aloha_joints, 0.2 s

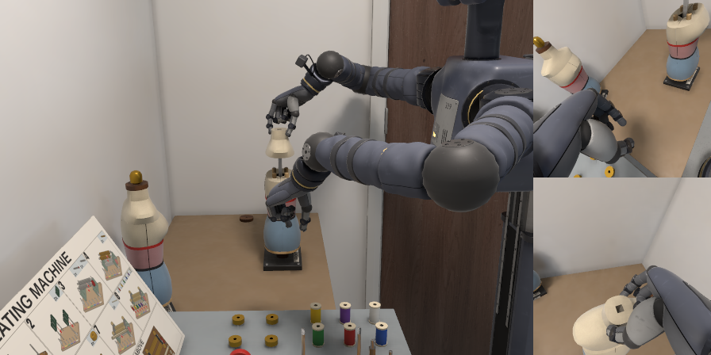R joints 85 67 -69 133 58 -91 109, 491 -240 391, 25 33 -91, 78 -62 0, 29, tips 14 15 124, 15 74 125, 7 45 63, -10 43 56, -22 41 51. L joints 85 59 -94 122 76 -46 37, 460 121 262, -15 -21 -97, -82 57 0, 10, tips 14 -29 124, 15 -65 126, 6 -44 74, -10 -40 66, -21 -39 60. Torso joints 715. Base. Camera 488 1152 680, 3 -96 -29, -100 -2 -3
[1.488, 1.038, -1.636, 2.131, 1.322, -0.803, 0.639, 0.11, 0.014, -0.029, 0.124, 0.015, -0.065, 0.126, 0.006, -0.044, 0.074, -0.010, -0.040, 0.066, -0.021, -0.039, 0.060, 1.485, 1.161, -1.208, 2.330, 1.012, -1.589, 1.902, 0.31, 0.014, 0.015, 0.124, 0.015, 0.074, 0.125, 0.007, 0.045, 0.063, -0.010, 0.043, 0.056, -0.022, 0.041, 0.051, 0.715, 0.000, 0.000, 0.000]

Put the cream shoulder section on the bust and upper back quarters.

[1.488, 1.038, -1.636, 2.131, 1.322, -0.803, 0.638, 0.11, 0.014, -0.029, 0.124, 0.015, -0.065, 0.126, 0.006, -0.044, 0.074, -0.010, -0.040, 0.066, -0.022, -0.039, 0.059, 1.455, 1.168, -1.222, 2.340, 0.978, -1.570, 1.915, 0.15, 0.015, 0.033, 0.121, 0.017, 0.056, 0.121, 0.007, 0.044, 0.064, -0.010, 0.043, 0.056, -0.021, 0.042, 0.052, 0.715, 0.000, 0.000, 0.000]
